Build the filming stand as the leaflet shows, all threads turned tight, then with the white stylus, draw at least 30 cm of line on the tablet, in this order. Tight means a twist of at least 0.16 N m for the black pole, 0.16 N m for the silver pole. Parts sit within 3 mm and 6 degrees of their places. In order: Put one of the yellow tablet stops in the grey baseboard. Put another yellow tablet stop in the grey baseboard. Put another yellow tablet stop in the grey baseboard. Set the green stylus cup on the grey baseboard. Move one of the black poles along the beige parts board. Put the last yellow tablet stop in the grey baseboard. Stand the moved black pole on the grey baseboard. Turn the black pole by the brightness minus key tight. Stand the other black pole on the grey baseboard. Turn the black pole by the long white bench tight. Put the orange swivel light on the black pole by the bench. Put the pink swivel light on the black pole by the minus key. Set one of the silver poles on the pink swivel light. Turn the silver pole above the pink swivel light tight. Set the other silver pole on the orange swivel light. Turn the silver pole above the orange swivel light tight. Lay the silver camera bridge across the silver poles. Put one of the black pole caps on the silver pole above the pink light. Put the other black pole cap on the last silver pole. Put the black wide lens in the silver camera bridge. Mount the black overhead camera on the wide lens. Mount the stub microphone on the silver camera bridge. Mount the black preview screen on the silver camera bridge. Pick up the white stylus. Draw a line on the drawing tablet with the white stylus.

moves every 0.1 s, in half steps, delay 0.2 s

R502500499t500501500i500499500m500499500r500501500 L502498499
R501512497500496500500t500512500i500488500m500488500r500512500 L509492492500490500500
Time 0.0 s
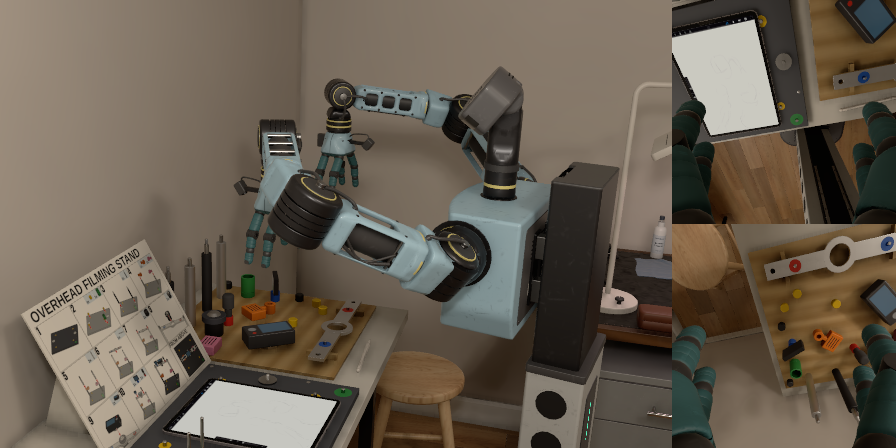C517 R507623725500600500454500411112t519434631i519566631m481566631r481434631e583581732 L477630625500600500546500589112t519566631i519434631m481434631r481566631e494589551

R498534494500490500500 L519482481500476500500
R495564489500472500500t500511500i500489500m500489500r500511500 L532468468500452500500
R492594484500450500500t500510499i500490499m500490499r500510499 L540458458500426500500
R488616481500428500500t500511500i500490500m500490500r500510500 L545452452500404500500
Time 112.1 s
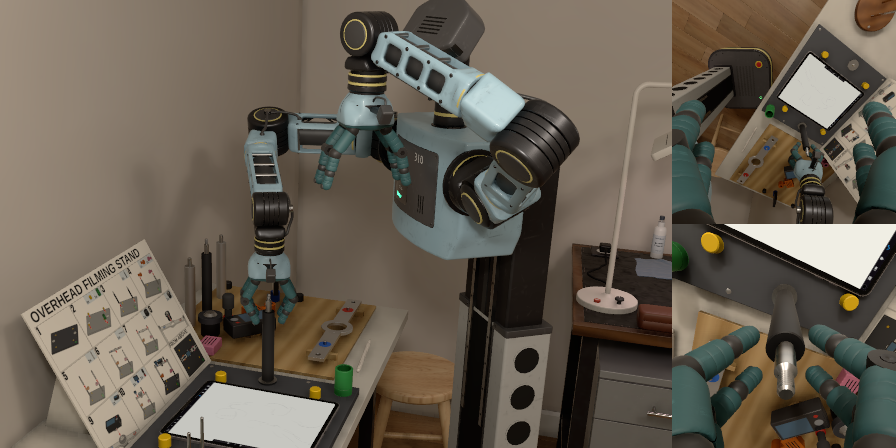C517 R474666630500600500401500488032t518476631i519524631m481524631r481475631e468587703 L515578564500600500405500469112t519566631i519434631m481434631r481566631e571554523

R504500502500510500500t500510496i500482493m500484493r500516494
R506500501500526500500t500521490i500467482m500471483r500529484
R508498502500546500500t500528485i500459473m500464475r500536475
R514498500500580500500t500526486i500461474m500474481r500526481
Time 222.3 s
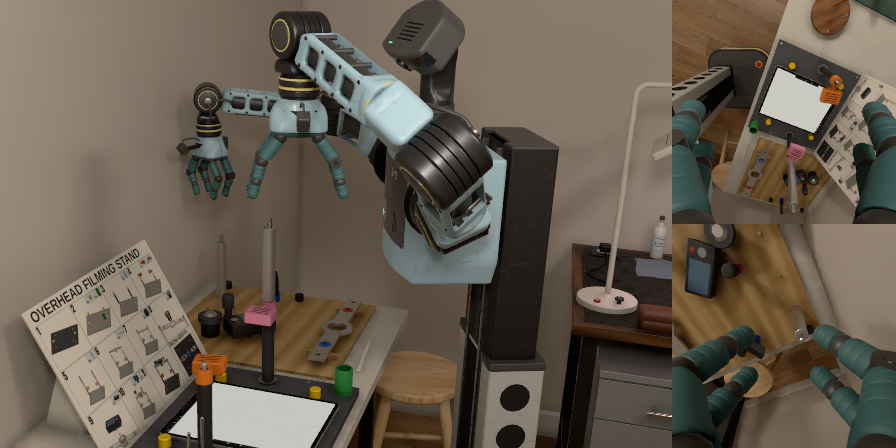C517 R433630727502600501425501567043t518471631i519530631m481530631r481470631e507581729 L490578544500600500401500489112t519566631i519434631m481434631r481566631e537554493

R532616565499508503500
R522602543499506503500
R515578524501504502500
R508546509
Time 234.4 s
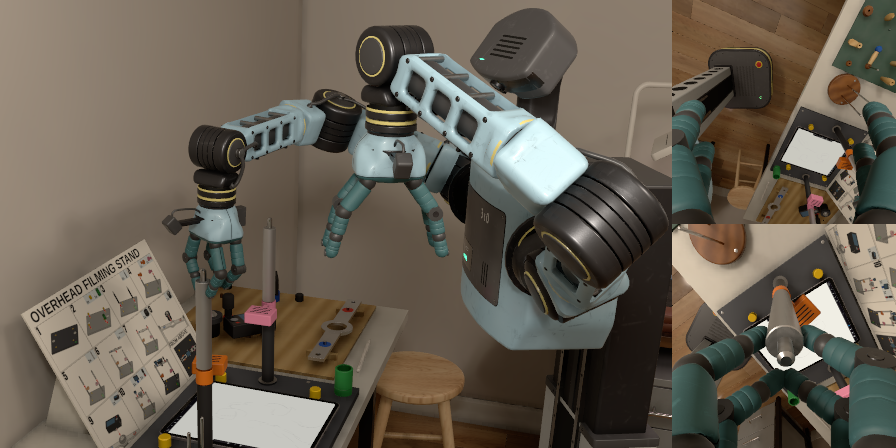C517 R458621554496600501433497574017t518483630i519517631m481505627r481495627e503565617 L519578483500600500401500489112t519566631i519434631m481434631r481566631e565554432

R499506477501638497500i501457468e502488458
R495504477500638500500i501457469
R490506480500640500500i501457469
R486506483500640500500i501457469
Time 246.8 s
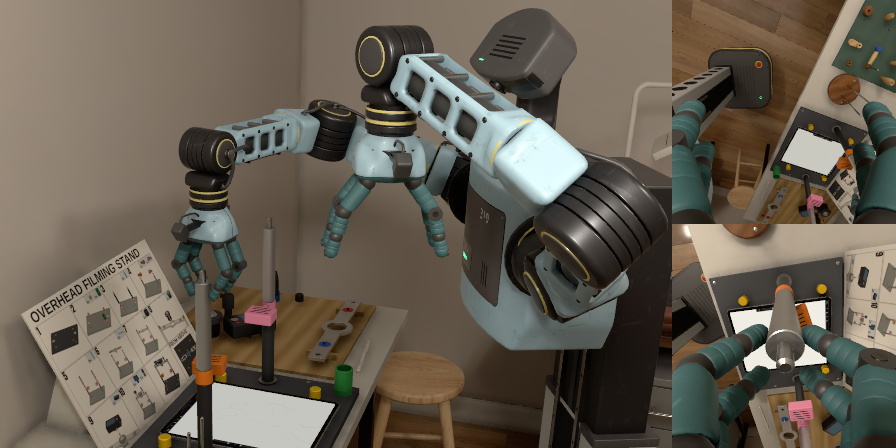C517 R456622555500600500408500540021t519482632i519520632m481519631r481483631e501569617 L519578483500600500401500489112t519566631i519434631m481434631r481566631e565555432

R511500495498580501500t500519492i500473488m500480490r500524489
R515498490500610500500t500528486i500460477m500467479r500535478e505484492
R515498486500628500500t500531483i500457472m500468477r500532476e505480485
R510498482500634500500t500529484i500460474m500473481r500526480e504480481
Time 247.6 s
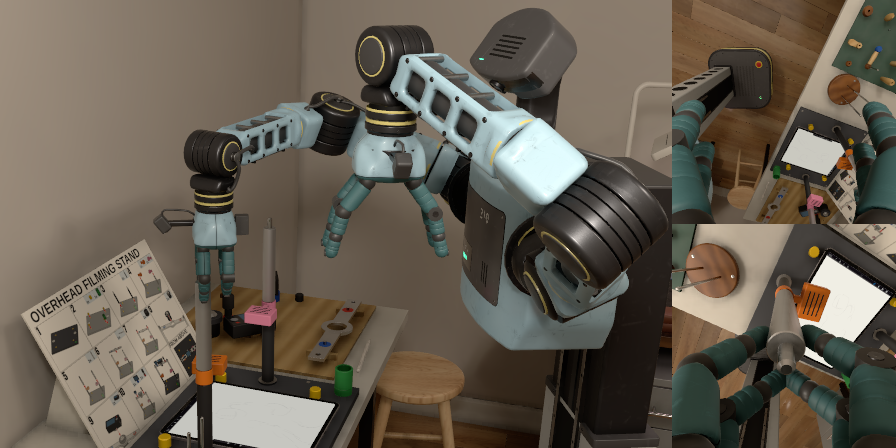C517 R458623551500600500489500599017t518485631i519518631m481506627r481496627e502565615 L519578483500600500401500489112t519566631i519434631m481434631r481566631e565554432

R490498485500638500500
R487498487500638500500t500525488i499464479m500478486r500521486e505488466
R485498491500636500500
R484498494498636501500
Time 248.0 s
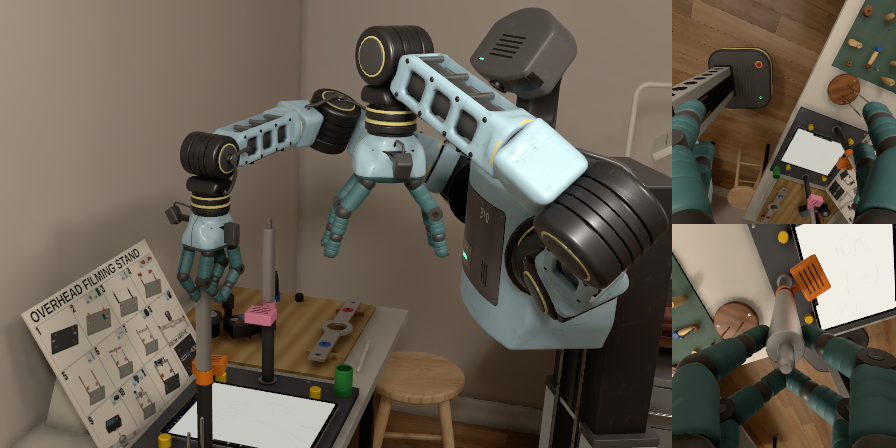C517 R457623548500600500566500575017t519484631i519518631m481506627r481496627e502564610 L519578483500600500401500489112t519566631i519434631m481434631r481566631e565554431

R483498499498636501500
R481498503500636500500t500524488i499464479
R484498508500636500500i499464479
R483498511500636500500i499464479
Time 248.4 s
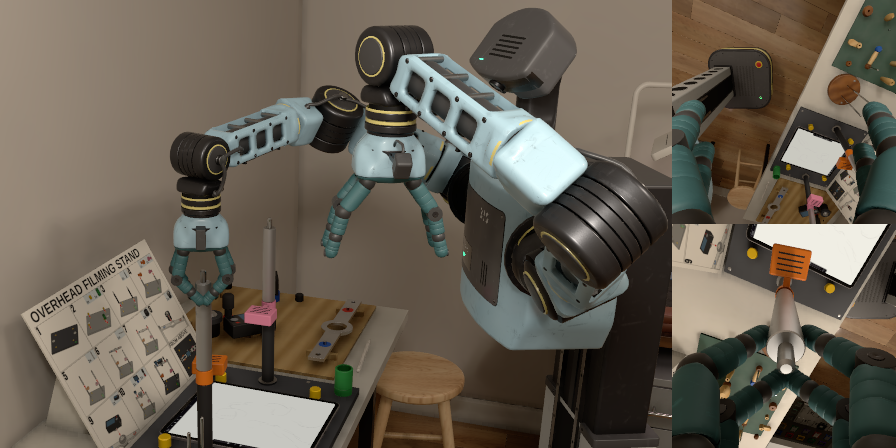C517 R454623546500600500600500503017t519484631i519518631m481506627r481496627e503562605 L519578483500600500401500489112t519566631i519434631m481434631r481566631e565554432

R486498516501636502500i499464479
R490498518500636500500e508486490
R494498520500638500500
R497498521500638500500
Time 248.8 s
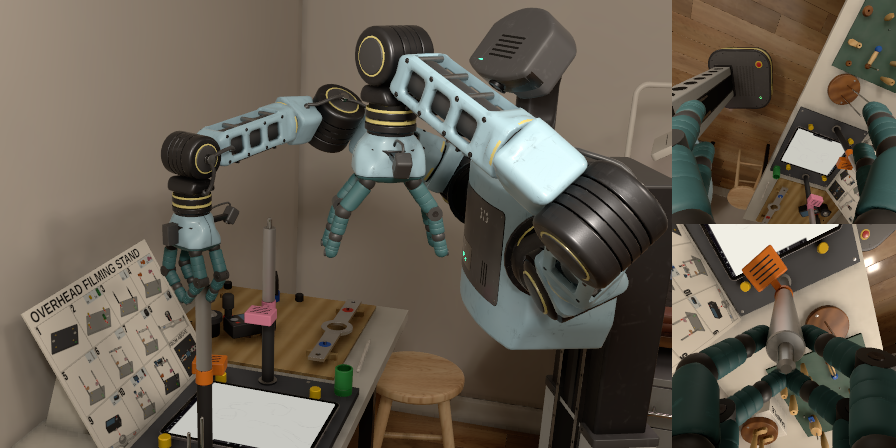C517 R450623548500600500570500429017t519484631i519518631m481506627r481496627e504561603 L519578483500600500401500489112t519566631i519434631m481434631r481566631e565554431

R501498521500636500500
R504498521500628500500
R505498516500590500500i499464478r500522485
R503498508500548500500
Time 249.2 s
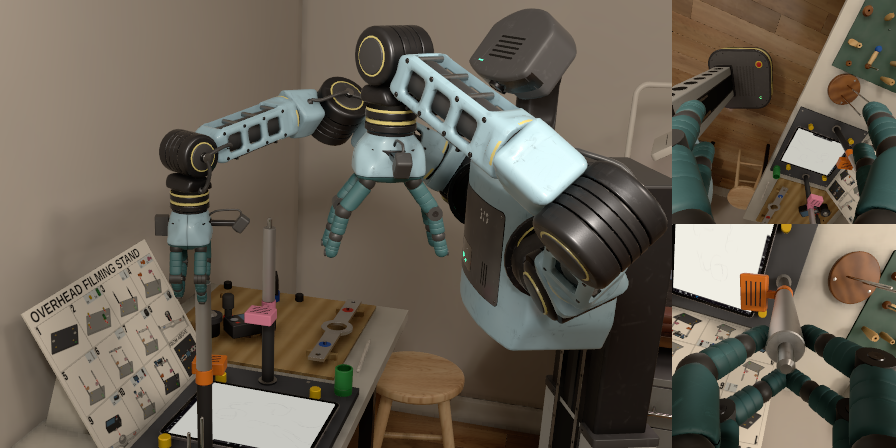C517 R449623552500600500495500400017t519484631i519518631m481506627r481496627e505558603 L519578483500600500401500489112t519566631i519434631m481434631r481566631e565555432

R502498503
hold
Rt500525488i499463478m500477485
R502498499500498500500t500519491i499471485m500482489r500517489
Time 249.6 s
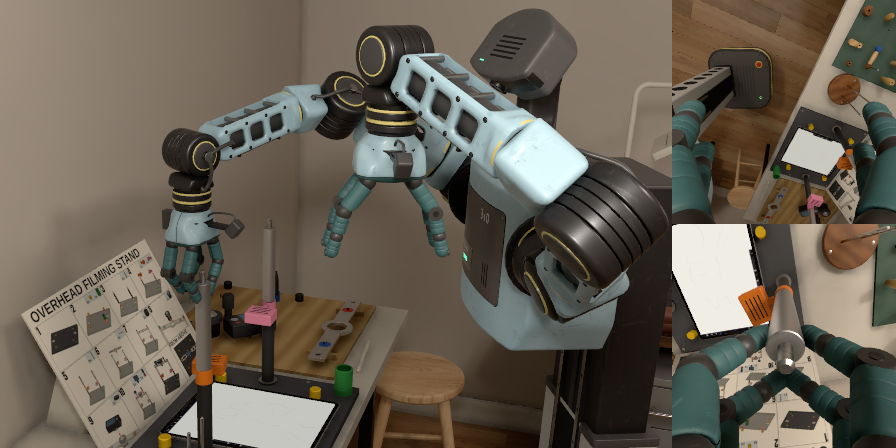C517 R449623553500600500456500410017t519484631i519518631m481506627r481496627e506556604 L519578483500600500401500489112t519566631i519434631m481434631r481566631e565555432

R502498499500492500500t500507498i500489497m500494497r500506497
R501498497500484500500t500499500i500501500m500501500r500499500
R500498496500468500500t500497500i500503500m500503500r500497500
R500498493500450500500t500496499i500505499m500505500r500495500
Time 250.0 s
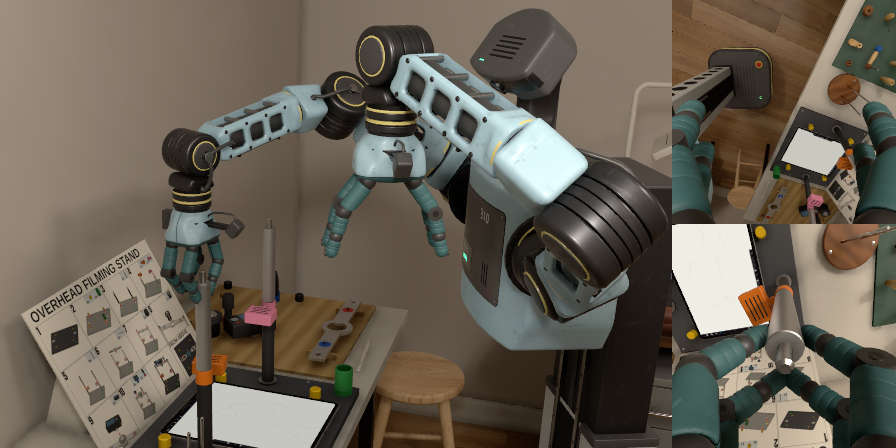C517 R449623553500600500458500409019t519483631i519518631m481507627r481496627e506556604 L519578483500600500401500489112t519566631i519434631m481434631r481566631e565555432

R500498488500420500500t500490499i500511499m500514502r500484502
R502498485500392500500t500490499i500507500m500515503r500483503
R505500482500374500500t500494500i500504500m500513503r500485503
R508500483500366500500t500499500r500491502
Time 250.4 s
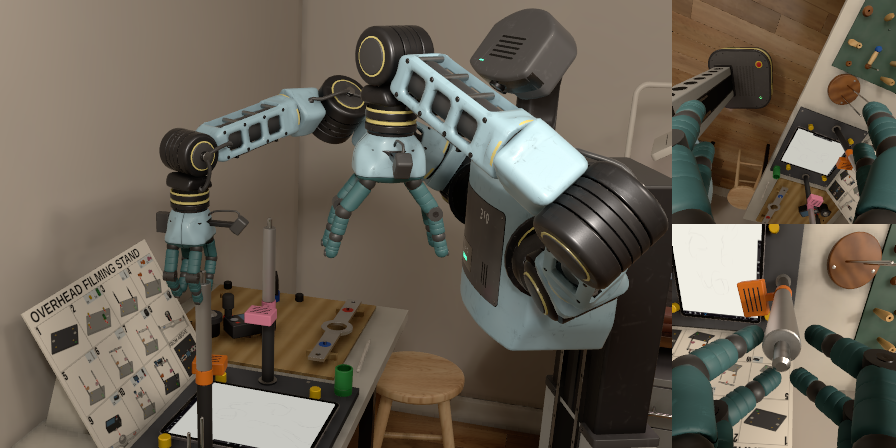C517 R449622551500600500492500400033t519476631i519525631m481515629r481487628e505558603 L519578483500600500401500489112t519566631i519434631m481434631r481566631e565555432

R514500484500364500500t500502501i500499500m500504501r500495501
R516500488498364501500
R520500490498366501500t500501500m500502500r500498500e497504507
R522498493498366501500
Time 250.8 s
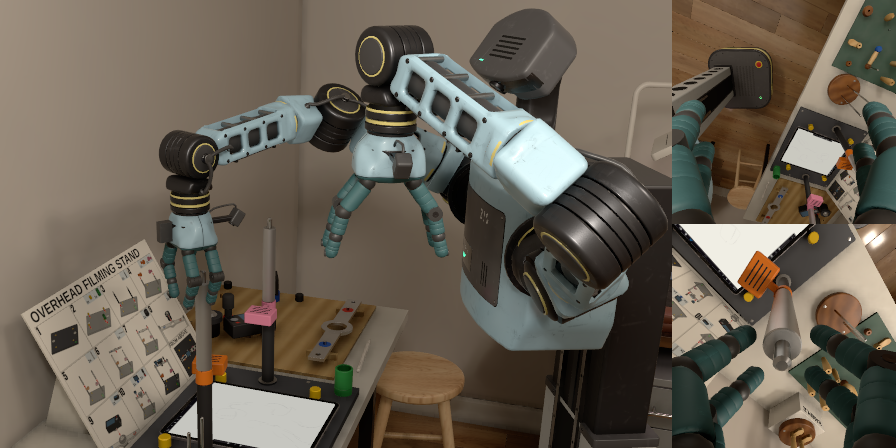C517 R450623548500600500566500425038t519473631i519527631m481525631r481475631e504561603 L519578483500600500401500489112t519566631i519434631m481434631r481566631e565555432

R525498498501364502500
R525500503501364502500
R523500507500364500500
R521498510500366500500
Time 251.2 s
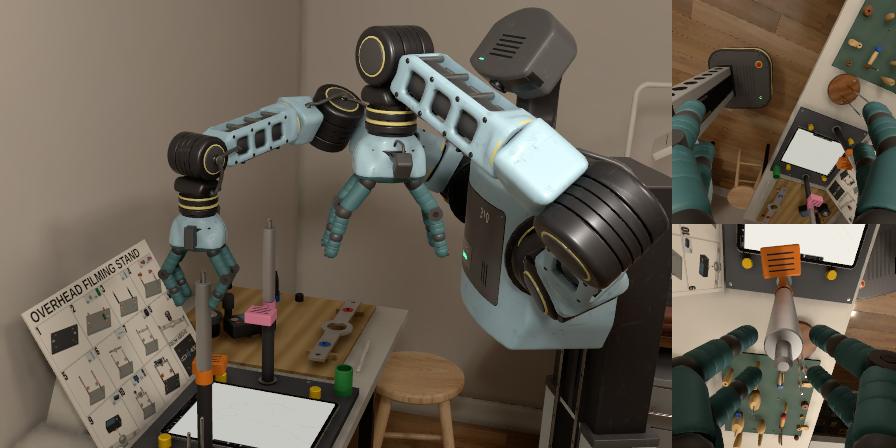C517 R453623546500600500599500487037t519473631i519526631m481526631r481474631e503562605 L519578483500600500401500489112t519566631i519434631m481434631r481566631e565554431

R519498514500364500500
R516498518500364500500
R514500522500364500500
R511500521500366500500e498510523
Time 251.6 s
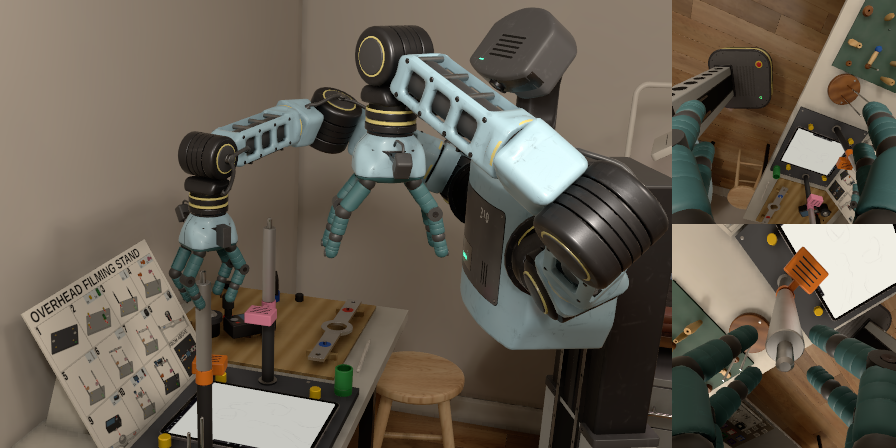C517 R457623548499600500570500571037t519473631i519526631m481527631r481474631e503563609 L519578483500600500401500489112t519566631i519434631m481434631r481566631e565554431

R506500525500366500500e498512523
R502498525500364500500e497512518
R496500524500364500500e496514517
R492500521500364500500
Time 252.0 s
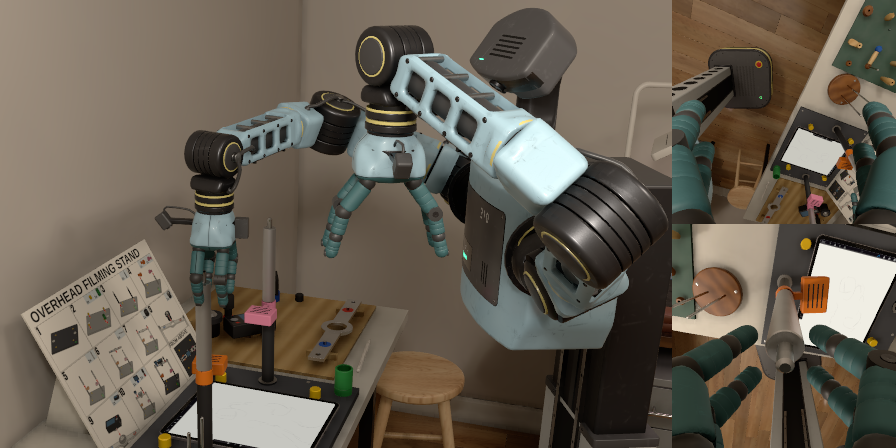C517 R458623551500600500496500600037t519473631i519526631m481527631r481474631e502565614 L519578483500600500401500489112t519566631i519434631m481434631r481566631e565554431

R489500519500366500500
R488498515500372500500
R492498510501410502500
hold
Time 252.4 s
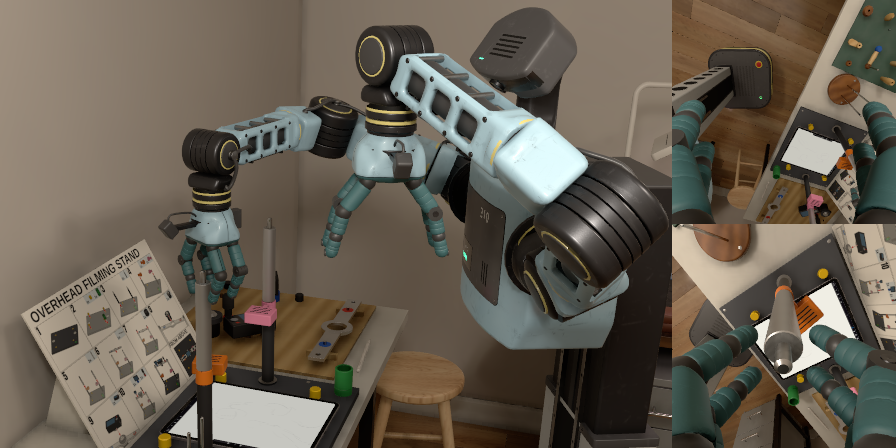C517 R457623555500600500424500565037t519473631i519526631m481527631r481474631e502568617 L519578483500600500401500489112t519566631i519434631m481434631r481566631e565554431

R500500504500486500500
hold
hold
R501498502500500500500
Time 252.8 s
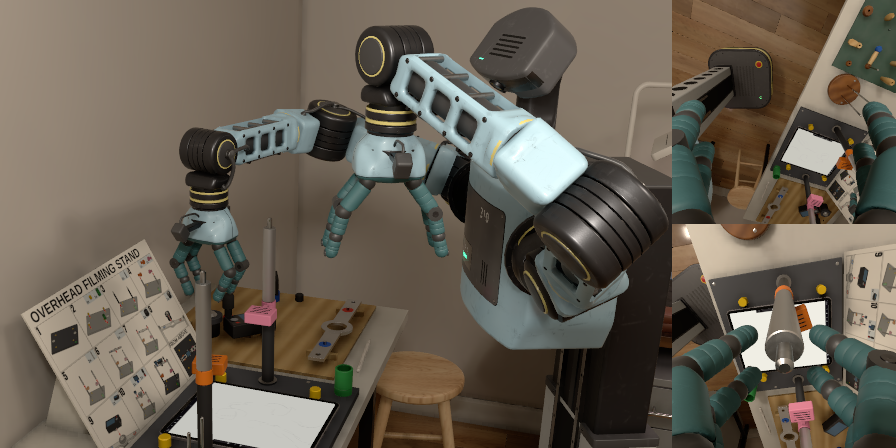C517 R456623555500600500408500540037t519473631i519526631m481527631r481474631e501569617 L519578483500600500401500489112t519566631i519434631m481434631r481566631e565554431

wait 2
R504498502t500506500i500494500m500494500r500505500
Rt500512500i500488500m500488500r500511500
R504500502501504502500i500488500r500511500
R506500501500510500500t500502500i500498500m500498500r500502500
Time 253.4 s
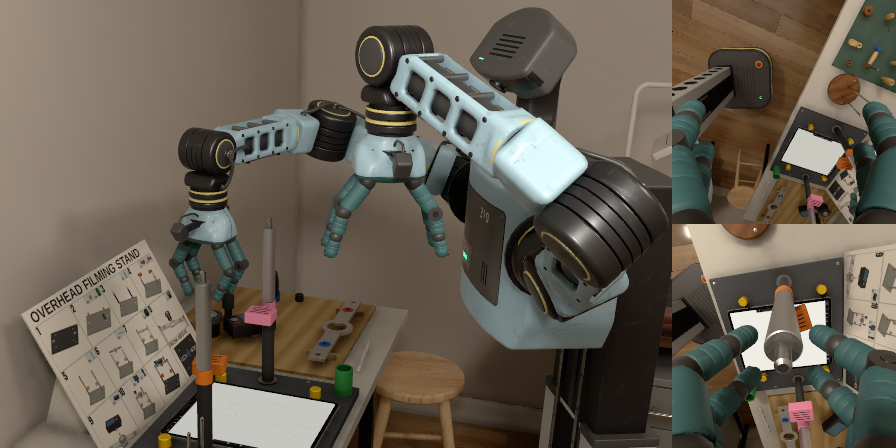C517 R455623555500600500408500540035t519474631i519526631m481526631r481474631e501569617 L519578483500600500401500489112t519566631i519434631m481434631r481566631e565554431

R507500500500526500500t500507497i500487495m500489496r500511496
R508500497500546500500t500518491i500471484m500474486r500526486
R512500492500578500500t500528484i500458472m500462474r500538474
R514498489500608500500t500526485i500460473m500470479r500530479e504484488
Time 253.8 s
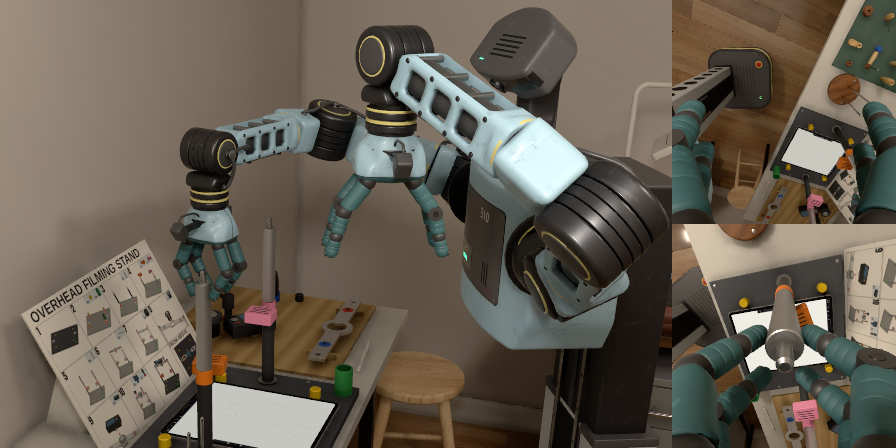C517 R456623555500600500411500546021t519482631i519519631m481517631r481483630e501569617 L519578483500600500401500489112t519566631i519434631m481434631r481566631e565554431

R515498486498626501500t500528485i500459472
R513496482498634501500t500527486r500526482
R509496480498636501500
R503496479500636500500
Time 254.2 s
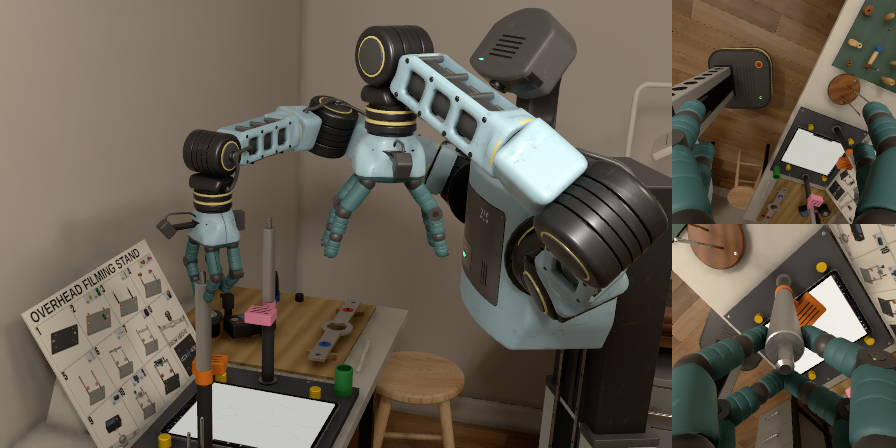C517 R457623554500600500441500581017t519484629i519517630m481505625r481495625e502567616 L519578483500600500401500489112t519566631i519434631m481434631r481566631e565554432

R499498479500636500500
R495498482498636501500e502486470
R492498484498636501500e505484471
R487496487498636501500
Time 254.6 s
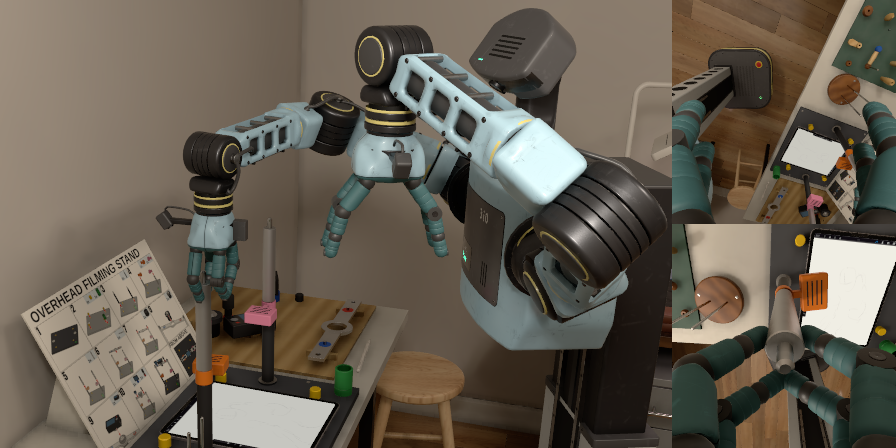C517 R458623550500600501529499596017t519484630i519517630m481505625r481495626e502565612 L519578483500600500401500489112t519566631i519434631m481434631r481566631e565554432

R485498491500636500500
R482498495501636502500
R482496497501636502500
R482496502499634503500
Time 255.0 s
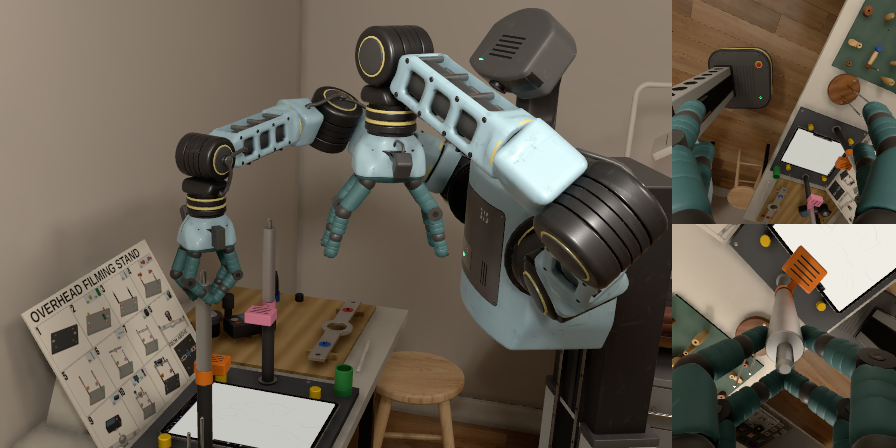C517 R456623547500600500590500544017t519484630i519517630m481505625r481495626e503563607 L519578483500600500401500489112t519566631i519434631m481434631r481566631e565554432

R483496506498636501500
R483498511498636501500
R485498514500636500500
R490496518501636502500
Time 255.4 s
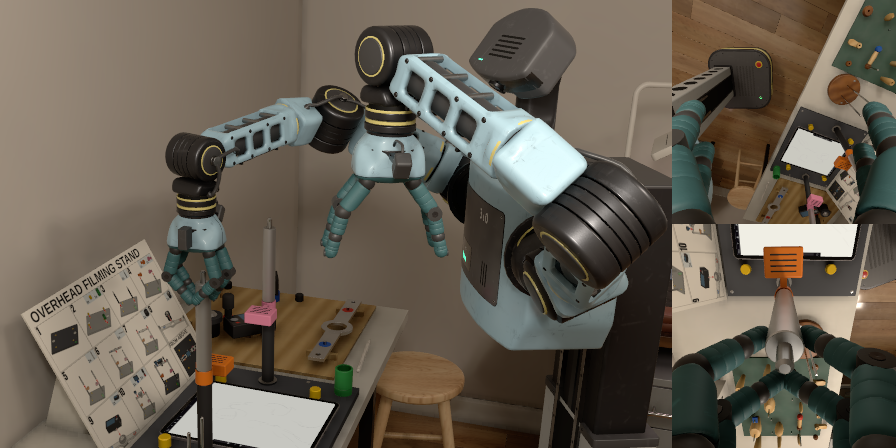C517 R452623547500600500593500464017t519484630i519517630m481505625r481495626e503562604 L519578483500600500401500489112t519566631i519434631m481434631r481566631e565554431

R494498520501636502500e508482495
R497498521500628500500
R500496514500590500500
hold
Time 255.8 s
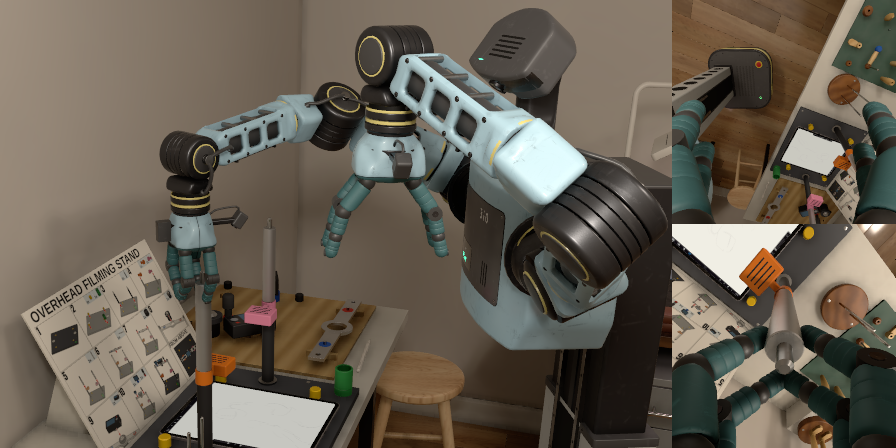C517 R450623549500600500547500412017t518484630i519517630m481505625r481495626e504560603 L519578483500600500401500489112t519566631i519434631m481434631r481566631e565554431

R502496503500516500500
hold
hold
Rt501521490i500466481m500479487r500520487
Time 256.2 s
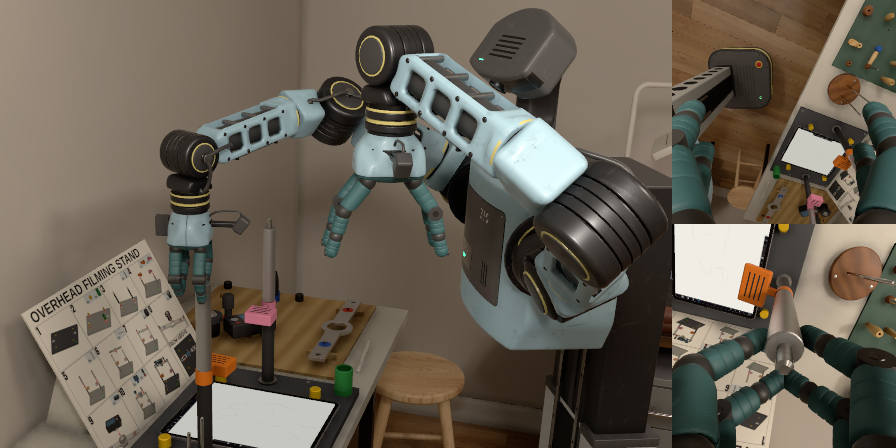C517 R449623551500600500500500400017t517484630i519517630m481505625r481495626e505558603 L519578483500600500401500489112t519566631i519434631m481434631r481566631e565555432

R501494502t500507497i500488495m500493496r500507496
Rt500499500i500501500m500501500r500499500
R501490502t500497500i500503500m500503500r500497500
R504474502t500496500i500505500m500504500r500495500
R505454504501498502500t501482501i500517500m500521504r500478504
R512426516499484503500t502469500i500527500m500534505r500466505
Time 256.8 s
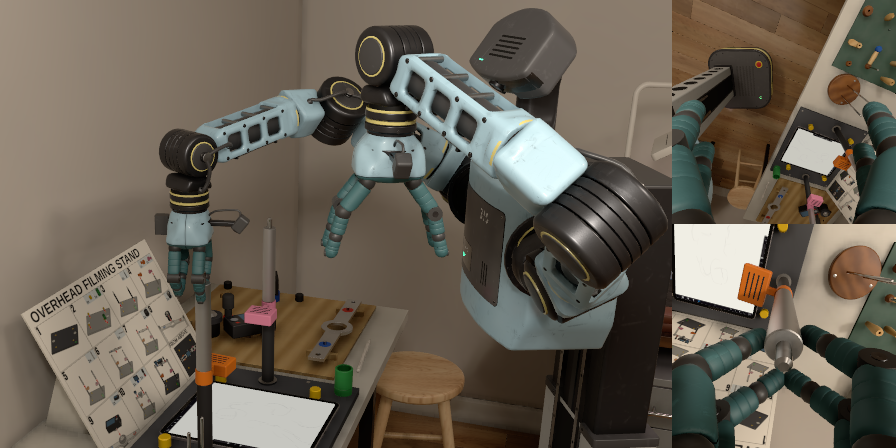C517 R449622551500600500499500400022t517481630i519519631m481507626r481493626e505558603 L519578483500600500401500489112t519566631i519434631m481434631r481566631e565554432

R521408529500466504500t501477500i500523500m500533504r500468504
R531418544499456506500t501488500i500514500r500478502
R537448557500452507500m500512500r500488500
R539502561499448506500
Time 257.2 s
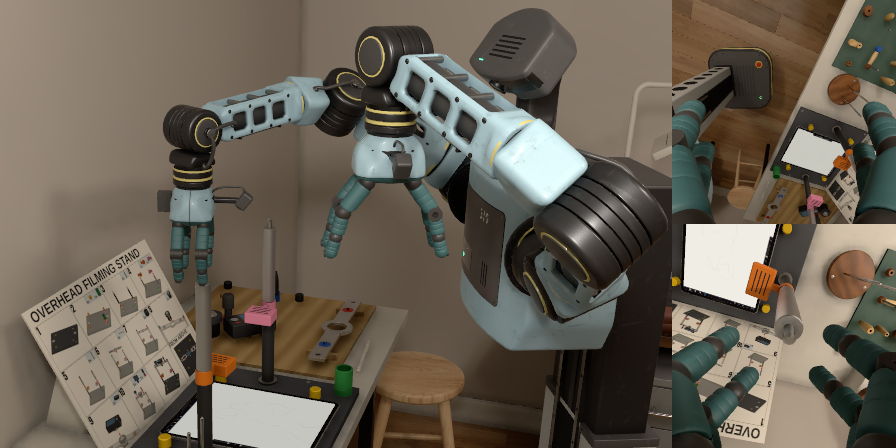C517 R450611553498600500507500400069t518455631i519540631m481534631r481466631e507553606 L519578483500600500401500489112t519566631i519434631m481434631r481566631e565555431

R535550558497442507500
R530594547497434507500
R524620537495426508500m500501500
R518634524494422509500e487550554
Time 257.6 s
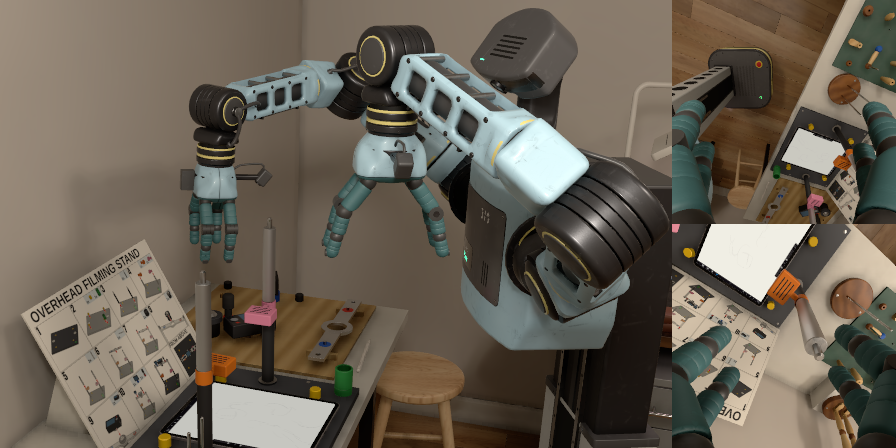C517 R456609562494600498538500407076t518453631i519545631m481545631r481455631e512550620 L519578483500600500401500489112t519566631i519434631m481434631r481566631e565555432

R514638517493422507500
R510634512492426505500
R508624509492432505500
R506602506493448504500
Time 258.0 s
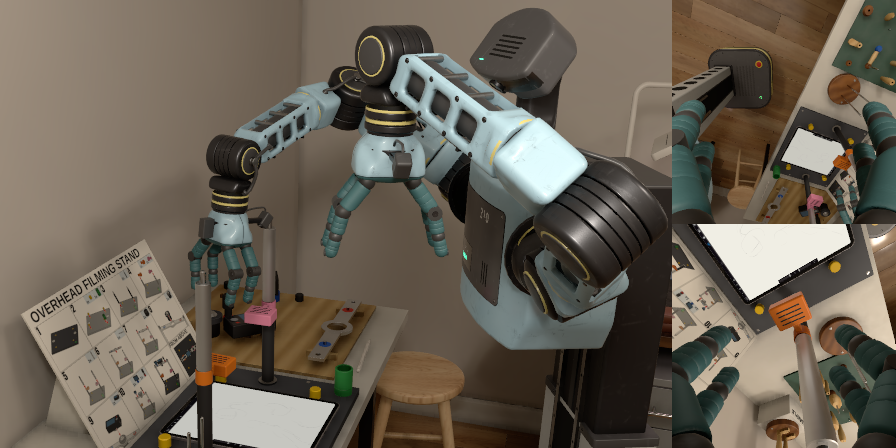C517 R459631567491599491575501434076t519453631i519545631m481545631r481454631e510558631 L519578483500600500401500489112t519566631i519434631m481434631r481566631e565554431

R502576503495466503500
R502544503
R501518502498494501500
hold
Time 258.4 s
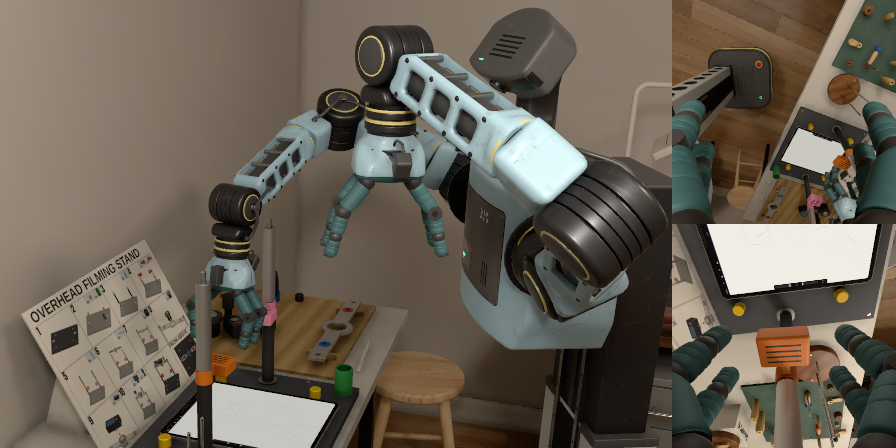C517 R460650568494599485593500463076t519454631i519545631m481546631r481454631e507568634 L519578483500600500401500489112t519566631i519434631m481434631r481566631e565554431

R503498501
hold
R503502501
R500518500500498500500
R498534501
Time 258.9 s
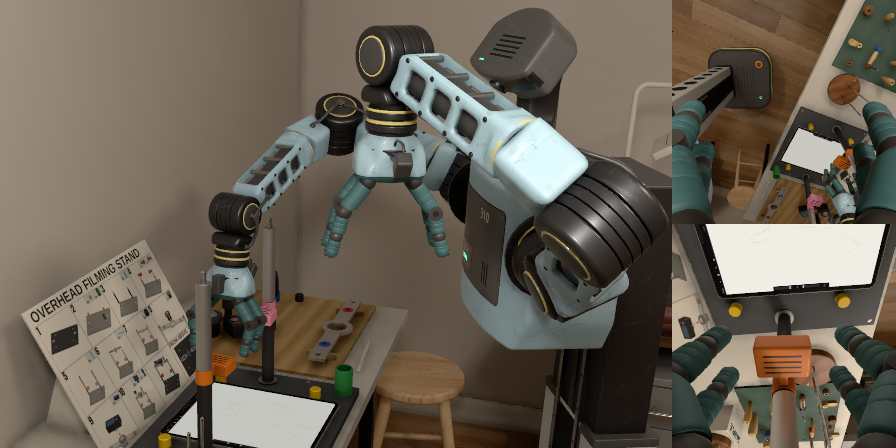C517 R460653568494598484594500465076t519454631i519545631m481546631r481454631e506569634 L519578483500600500401500489112t519566631i519434631m481434631r481566631e565554431

R495538503
R492530505500498500500
R485516507500494500500
R483506506500490500500
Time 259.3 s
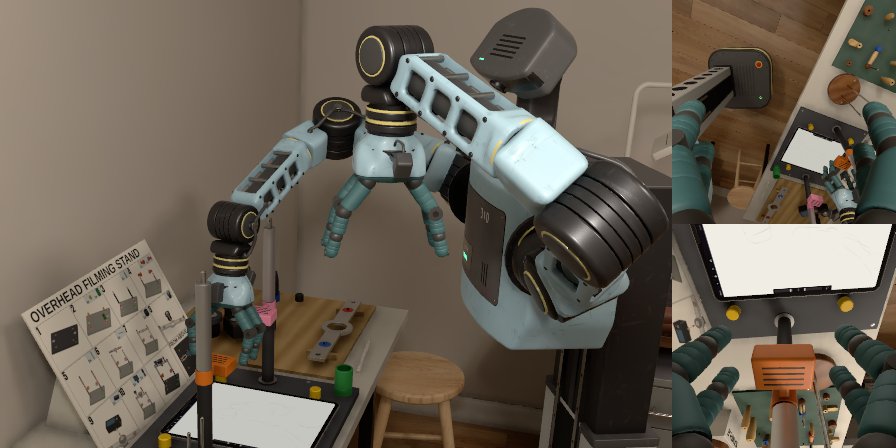C517 R459657568494599484594500466076t519454631i519545631m481546631r481454631e505572633 L519578483500600500401500489112t519566631i519434631m481434631r481566631e565554432

R484500505500488500500
R490500504
hold
R501498502499498503500
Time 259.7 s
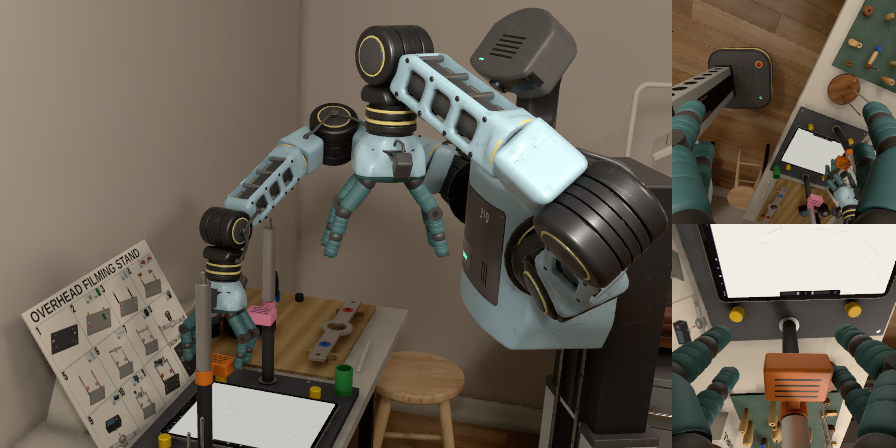C517 R456659569495599484596500471076t519454631i519545631m481546631r481454631e504574632 L519578483500600500401500489112t519566631i519434631m481434631r481566631e565554431

R507496500
R513492499
R512494497500500500500
hold
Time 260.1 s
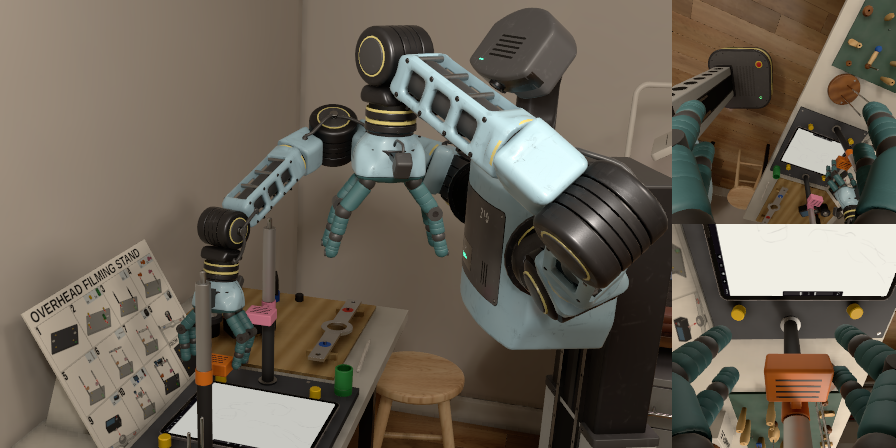C517 R456659569495598483596500473076t519454631i519545631m481546631r481454631e504574632 L519578483500600500401500489112t519566631i519434631m481434631r481566631e565554431

hold
hold
R502476503t500496500i500505500m500504500r500495500
R505454504
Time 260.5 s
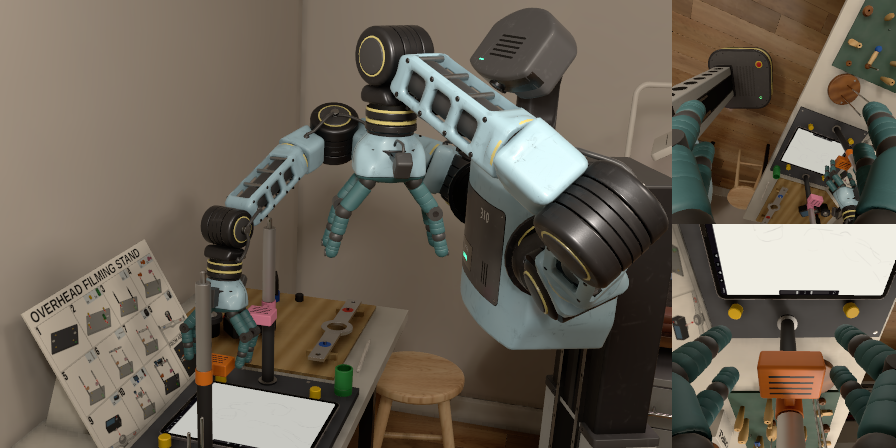C517 R457659569495598483596500473076t519454631i519545631m481546631r481454631e504574632 L519578483500600500401500489112t519566631i519434631m481434631r481566631e565554431

R514444508t500497500i500504500r500496500
R530452514e518470521
R559472533502500499500e530474543
R585492552e542492570
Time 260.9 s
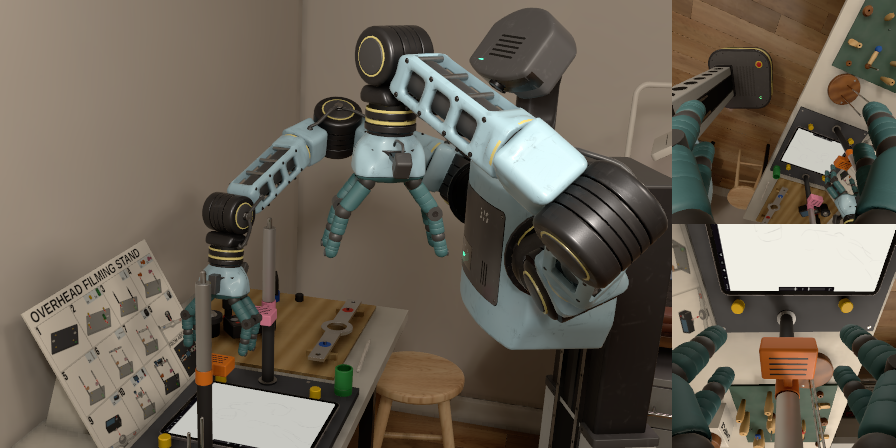C517 R458652569495598483596501473083t519450631i519550631m481549631r481450631e506571634 L519578483500600500401500489112t519566631i519434631m481434631r481566631e565554431

R606510570503500498500e554524596
R615520583505498497500e565542606
R612528594e578558607
R607532600505498497500e592566603
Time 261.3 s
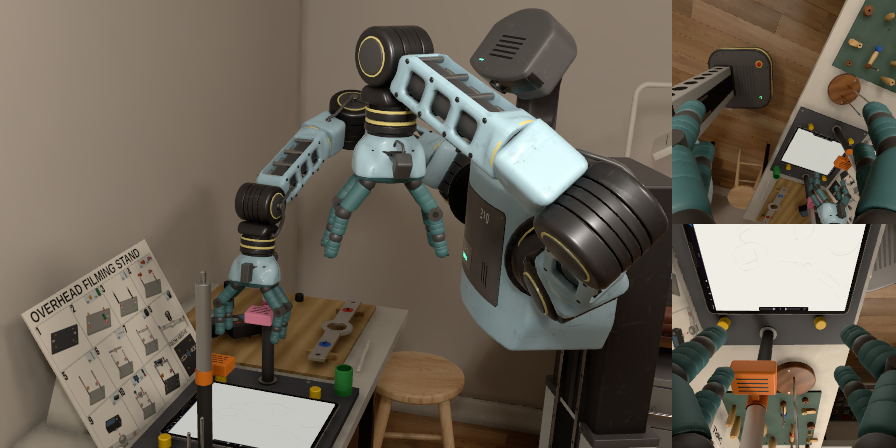C517 R473651578495599484596501473083t519450631i519550631m481550631r481450631e513569645 L519578483500600501401500489112t519566631i519434631m481434631r481566631e565555432

R597538607505500497500e605572594
R588542612507500496500e618576584
R579544620508500497500
R571546626508500497500
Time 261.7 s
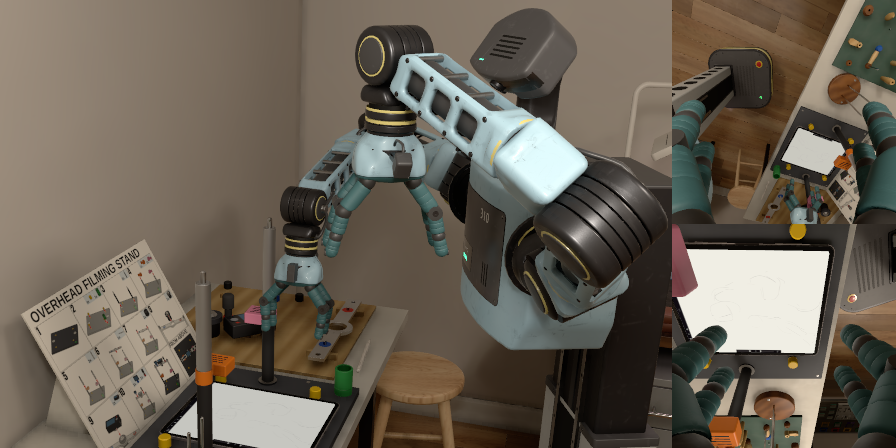C517 R489655593496599486596501474084t519450631i519550631m481550631r481450631e529580664 L519578483500600500401500489112t519566631i519434631m481434631r481566631e565555432

R565546627508500497500
R560548630508500497500
R554548634508500497500
R548548635508500497500
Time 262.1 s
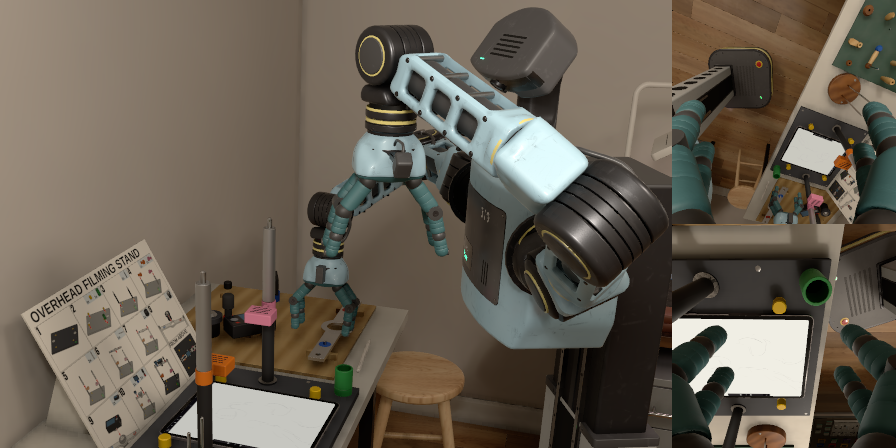C517 R503664617497599490596500474084t519450631i519550631m481550631r481450631e554591674 L519578484500600500401500489112t519566631i519434631m481434631r481566631e565554431

R545548637510500496500
R539548639
R528548641508500497500
R519548642508500497500e533498493
